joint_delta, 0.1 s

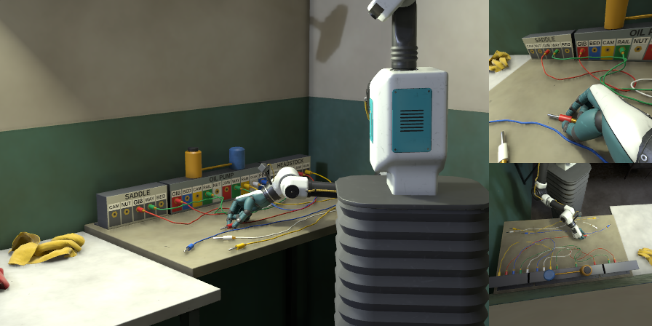R joints -11 27 110 18 -41 69, 468 -318 833, 45 54 -71, 75 -66 -2, 1, tips 16 35 124, 16 59 125, 7 43 72, -10 40 64, -21 40 57. Torso joints 360. Base. Camera 237 1723 1442, 9 -98 -20, -100 -9 -1

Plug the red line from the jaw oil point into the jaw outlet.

R499500500500499500499t500511496i501490497m500500496r500500496l501501497 B500500500
